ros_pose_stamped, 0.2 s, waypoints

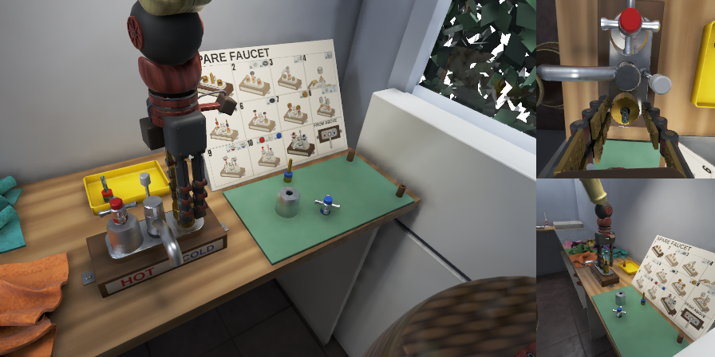R 478 288 965, 0 0 -100, 90 44 0, 46. Camera 57 256 1350, 76 -20 -62, -19 -98 9
pose: {position: {x: 0.4782, y: 0.2882, z: 0.9655}, orientation: {x: 0.531, y: 0.848, z: 0.002, w: 0.001}}
gripper: {position: 0.0461}

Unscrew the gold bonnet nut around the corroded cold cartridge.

pose: {position: {x: 0.4785, y: 0.2888, z: 0.9656}, orientation: {x: 0.723, y: 0.691, z: 0.004, w: 0.004}}
gripper: {position: 0.0322}
